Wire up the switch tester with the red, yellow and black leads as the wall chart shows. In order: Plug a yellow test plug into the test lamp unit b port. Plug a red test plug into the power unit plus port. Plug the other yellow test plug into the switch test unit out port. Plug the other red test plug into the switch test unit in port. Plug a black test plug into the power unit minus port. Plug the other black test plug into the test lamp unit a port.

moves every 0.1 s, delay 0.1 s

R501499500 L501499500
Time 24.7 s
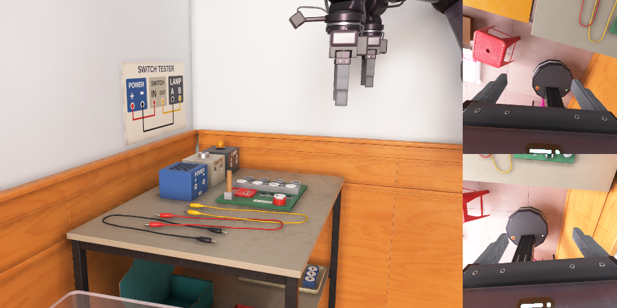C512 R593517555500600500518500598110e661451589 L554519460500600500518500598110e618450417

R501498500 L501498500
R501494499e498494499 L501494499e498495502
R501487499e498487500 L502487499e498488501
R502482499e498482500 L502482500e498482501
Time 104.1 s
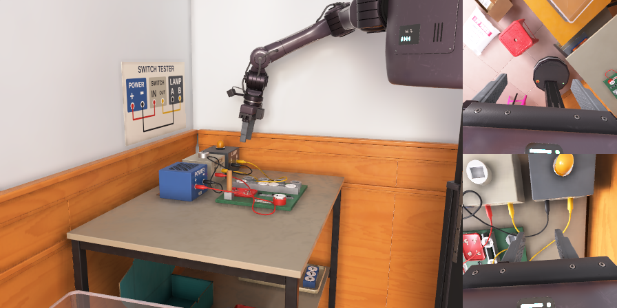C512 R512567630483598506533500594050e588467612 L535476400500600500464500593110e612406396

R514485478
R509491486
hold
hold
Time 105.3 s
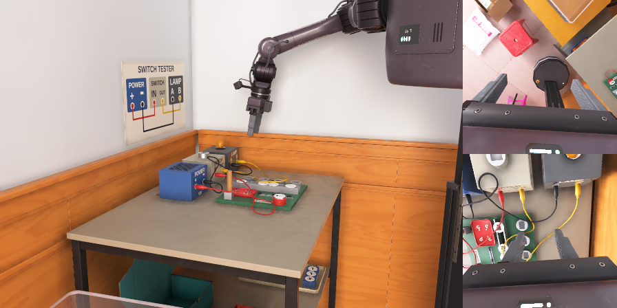C512 R517562622483598506533500594050e597465612 L535476400500600500464500593110e612406396

hold
hold
hold
hold
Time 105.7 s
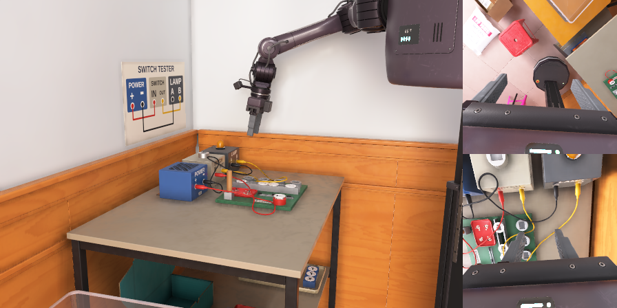C512 R517562622483598506533500594050e597465612 L535476400500600500464500593110e612406396

done
